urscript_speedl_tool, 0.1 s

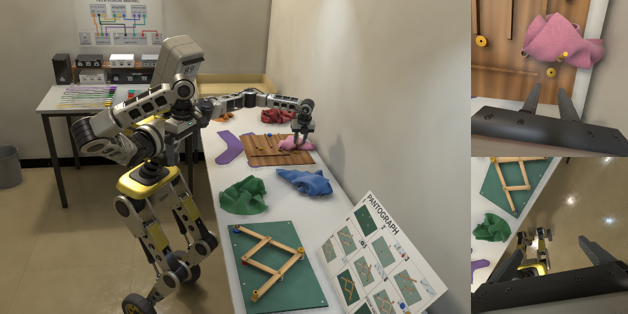R -127 578 990, 0 100 0, -52 0 -86, 110. L 369 902 1714, -2 98 17, 100 1 7, 33. Base. Camera 999, 2 51 86, 100 -5 0

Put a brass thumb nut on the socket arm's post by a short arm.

speedl(in_tool([0.000, 0.000, 0.000, 0.00, 0.00, 0.00]), a=5) # right
rq_move(0) # right
speedl(in_tool([0.030, 0.001, 0.099, 0.00, 0.00, 0.00]), a=5) # left
rq_move(178) # left
set_base([0.000, 0.000, 0.00])
